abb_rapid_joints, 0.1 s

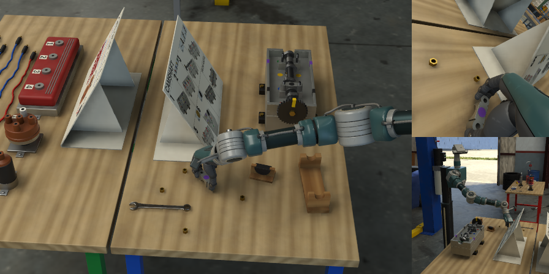R joints 57 29 -55 44 21 -67 73, 717 -361 21, 1 -1 -100, 59 -80 1, 54, tips 16 11 125, 24 76 125, 5 85 126, -9 40 58, -21 40 53. Torso joints 751. Base. Camera 628 987 1308, 5 -77 -64, -100 -6 0
MoveAbsJ [57.4,28.6,-54.9,44.0,21.2,-66.5,73.1], vmax, fine, tool0;
g_MoveTo 54.4;
Set_thumb [15.8,10.7,124.7];
Set_index [24.3,75.5,125.0];
Set_middle [5.2,84.7,125.5];
Set_ring [-9.3,39.8,58.2];
Set_little [-21.0,39.7,52.9];
Set_torso [751.2];
Set_base [0.0,0.0,0.0];

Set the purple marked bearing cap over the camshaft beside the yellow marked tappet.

MoveAbsJ [58.0,29.8,-54.3,46.9,21.6,-69.1,72.6], vmax, fine, tool0;
g_MoveTo 39.4;
Set_thumb [16.3,32.5,121.7];
Set_index [22.8,69.8,124.3];
Set_middle [5.9,68.2,122.5];
Set_ring [-9.9,40.4,57.1];
Set_little [-21.0,40.6,52.0];
Set_base [-0.1,-0.1,0.0];
